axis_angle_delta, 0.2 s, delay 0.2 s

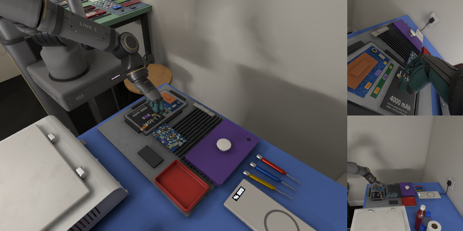R 431 81 34, -1 0 -100, 98 -18 -1, 7, tips 14 25 91, 15 54 92, 5 36 63. Base. Camera 807 -229 501, -48 51 -71, 75 67 -3

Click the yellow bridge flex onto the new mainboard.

position: 0.1 -0.4 -0.3; rotation: -0.02 0.00 -1.00 3.5; gripper: 0.7; thumb: 0.0 0.0 0.0; middle: 0.0 0.0 0.0
base: 0.0 0.0 0.0
